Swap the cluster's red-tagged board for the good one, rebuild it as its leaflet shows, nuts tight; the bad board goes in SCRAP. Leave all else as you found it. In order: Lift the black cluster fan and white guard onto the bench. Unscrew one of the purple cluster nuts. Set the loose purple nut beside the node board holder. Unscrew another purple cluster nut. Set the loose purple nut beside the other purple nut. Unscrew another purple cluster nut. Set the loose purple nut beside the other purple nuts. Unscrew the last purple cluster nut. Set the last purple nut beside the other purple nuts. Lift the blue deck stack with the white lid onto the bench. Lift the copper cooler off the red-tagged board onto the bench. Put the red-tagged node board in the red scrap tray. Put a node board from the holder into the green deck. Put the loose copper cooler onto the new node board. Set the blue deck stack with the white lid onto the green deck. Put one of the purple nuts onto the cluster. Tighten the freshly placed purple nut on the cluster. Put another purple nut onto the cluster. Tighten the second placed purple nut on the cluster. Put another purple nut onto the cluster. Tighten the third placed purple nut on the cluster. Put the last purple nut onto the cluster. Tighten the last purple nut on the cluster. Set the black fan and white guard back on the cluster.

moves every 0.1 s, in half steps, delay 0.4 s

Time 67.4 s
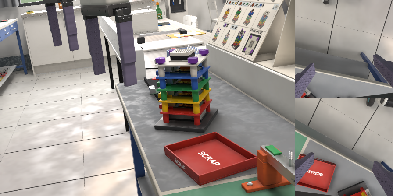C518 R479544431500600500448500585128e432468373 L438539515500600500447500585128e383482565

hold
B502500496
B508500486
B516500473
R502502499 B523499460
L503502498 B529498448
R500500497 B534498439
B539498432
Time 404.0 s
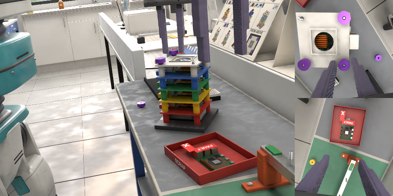C518 R531534408500600500593500538064e460473384 L515548500500600500404500527033e474493562

L500500500500500500495
hold
L500500500500500500495
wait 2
L500500500500500500495
hold
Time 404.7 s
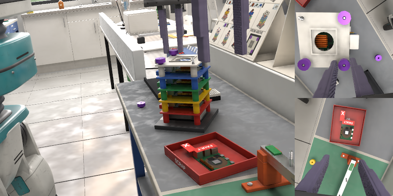C518 R531534408500600500593500538064e460473384 L515548500500600500404500527028e474493562

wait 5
L500500500500500500504
L500500500500504500500
L500500500500540500500
L500500500500586500500
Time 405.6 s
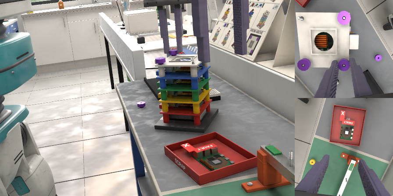C518 R531534408500600500593500538064e460473384 L515548500500600500404500527025e474493562

L500500500500610500500e500492503
L500500500500616500500
L502500499500618500500
L502500499500618500500
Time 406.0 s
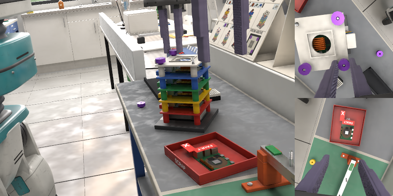C518 R531534408500600500593500538064e460473384 L515548500500600500412500547025e474493562

L502500499500616500500
L502500499500616500500e502492499
L502500499500618500500
L502500499500618500500
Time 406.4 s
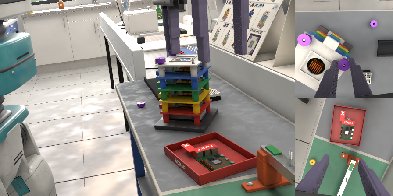C518 R531534408500600500593500538064e460473384 L514548500500600500480500598025e474492562

L502502499500618500500
L502502499500618500500e500496503
L502502499499616498500
L500502497500616500500
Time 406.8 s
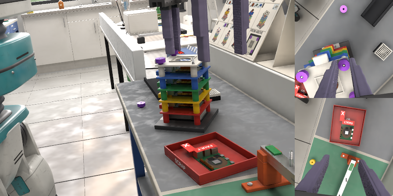C518 R531534408500600500593500538064e460473384 L514548500500600500563500578025e474492562

L500502497500618500500
L500502497500618500500e500498503
L499502498498618501500
L499502498498618501500
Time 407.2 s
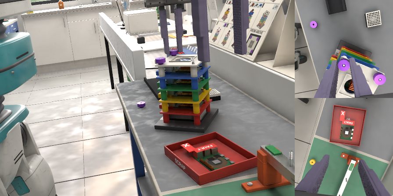C518 R531534408500600500593500538064e460473384 L515548501500600500600500501025e474491562

L500502500500616500500
L503500500500616500504e501496502
L503500500500618500500
L502502499499620498500
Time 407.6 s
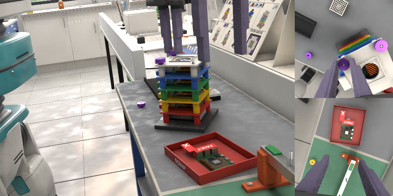C518 R531534408500600500593500538064e460473384 L514548500500600500564500423024e474491562

Re501500502 L502502499499620498500e500496503
L500500500500618500504
L500500500500580500504
L500500500500532500500
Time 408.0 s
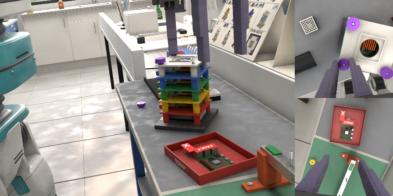C518 R531534408500600500593500538064e460473384 L515548500500600500482500402024e474491562

L500500500500506500504
hold
hold
hold
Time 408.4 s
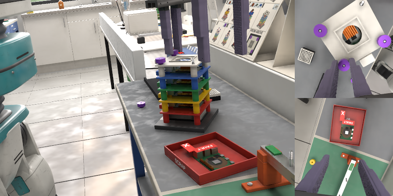C518 R531534408500600500593500538064e460473384 L515548500500600500424500435024e473491562

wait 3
L500500500500500500514
L500500500500500500513
hold
hold
L498490501
L498468501500498500500
L487454510500480500500
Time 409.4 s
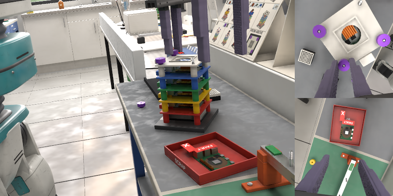C518 R531534408500600500593500538064e460473384 L515548500500600500423500436034e473491562

L464462529500442500500
L448480544500410500500e477492560
L443502547498398501500e474498562
L448522544500394503500e475508554
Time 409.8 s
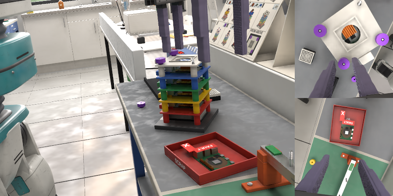C518 R531534408500600500593500538064e460473384 L515545500501600500424500435037e473489562

L456544535500394503500e478522544
L464560529501394502500e479526538
L468570527501394502500
L469574526498394501500
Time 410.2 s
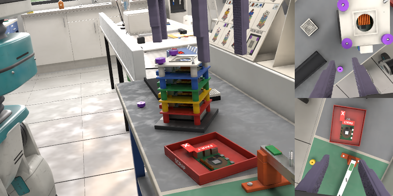C518 R531534408500600500593500538064e460473384 L505540509501600500472500404037e469487573

L468574524498394501500
L469574526501394502500
L471574524500394500500
L474568522500402500500e477526522
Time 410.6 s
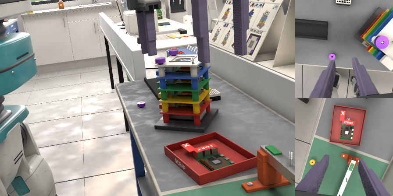C518 R531534408500600500593500538064e460473384 L497552516500600500549500413037e464493583

L477554520500422500500
L484536512500446500500
L492518506498474501500
L498504501
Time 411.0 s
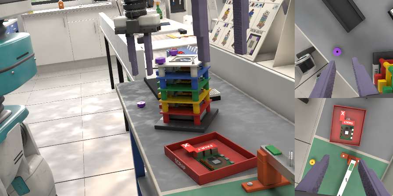C518 R531534408500600500593500538064e460473384 L490568521500600500597500475037e459501589

hold
hold
L502510499
L502524499
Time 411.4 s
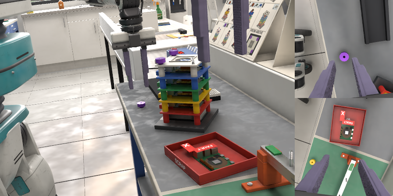C518 R531534408500600500593500538064e460473384 L487577524500600500599500517037e455505592

L500536500
L500542500502500499500
L500546500
L502542499500500500500
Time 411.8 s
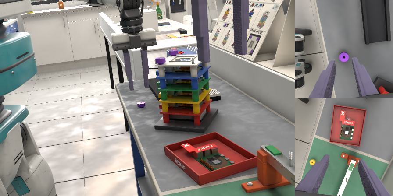C518 R531534408500600500593500538064e460473384 L487578524500600500599500517037e455505592

L500532500
L500522500
hold
L500502500
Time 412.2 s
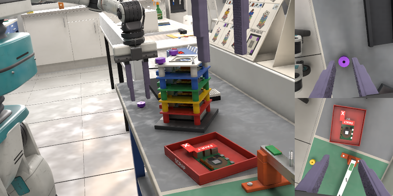C518 R531534408500600500593500538064e460473384 L487588524500600500599500517037e455509591

hold
hold
L500500500500500500464
hold
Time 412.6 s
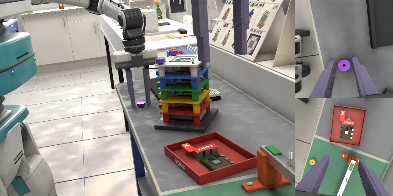C518 R531534408500600500593500538064e460473384 L487592524500600500599500517037e455511590

hold
hold
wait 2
L502486499500496500500
L503460498500492500500
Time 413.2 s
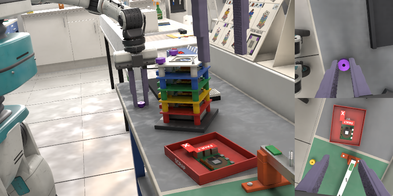C518 R531534408500600500593500538064e460473384 L487592524500600500599500517023e455511591

L507430492500472500500
L516404481500442500500e520462490
L522388469500416500500
L527382462501400502500
L528382461500392503500
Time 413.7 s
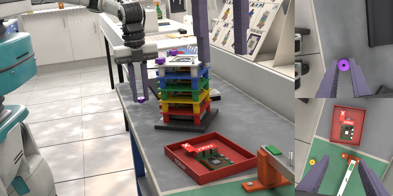C518 R531534408500600500593500538064e460473384 L487586523500600500597500522023e455510591

L528382461498390501500e537446455
L532394459500390500500e534444452
Re500496500 L536410451500392500500e533434443
L545436439500392500500e531442434
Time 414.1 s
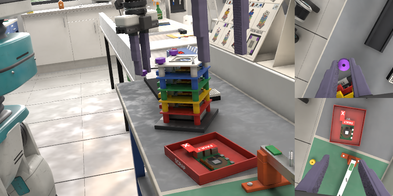C518 R531534408500600500593500538064e460473384 L492561516500600500563500577023e461502586

L556466428500390500500e532462419
L562490419499390498500
L567502413500390497500
L567508410500392497500
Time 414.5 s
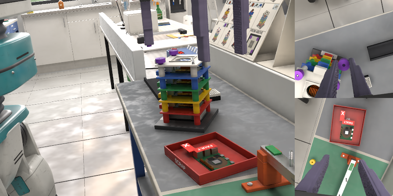C518 R531534408500600500593500538064e460473384 L500539506500600500486500599023e469489575

L567512410499394496500
L560510423499408496500
L545508444499434496500
L529506468499460496500
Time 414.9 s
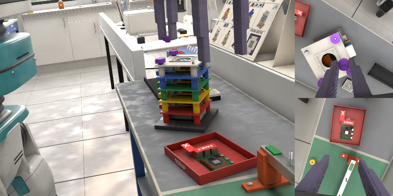C518 R531534408500600500593500538064e460473384 L513537488498600501418498557023e475484554

hold
L504502499499496498500
hold
hold
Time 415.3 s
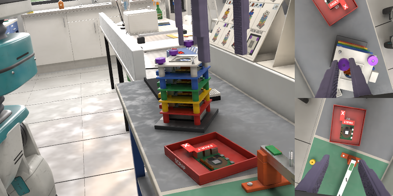C518 R531534408500600500593500538064e460473384 L523539473499600500400499500023e475483530

hold
L500510493500476500500e500498493
L501520484500454500500e498502484
L501524484500458500500
L500526490500472500500
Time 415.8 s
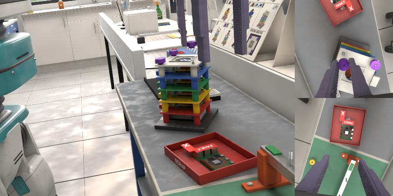C518 R531534408500600500593500538064e460473384 L524539473500600500400500496023e475483528

L500522497499484498500
L500518500
L500516500500500500500
L500514500
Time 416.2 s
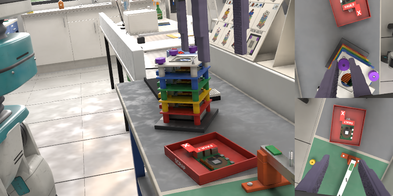C518 R531534408500600500593500538064e460473384 L524542470500600500404500472023e475484526

L500508500
hold
hold
L500504500500550500506
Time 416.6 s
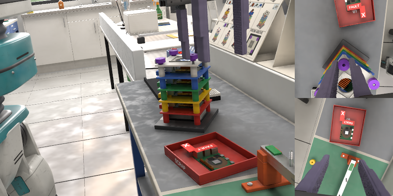C518 R531534408500600500593500538064e460473384 L524547470500600500406500465023e475486526

L500504500500600500500
L500504500500618500500e500496500
L500504500500620500500
L500504500500620500500
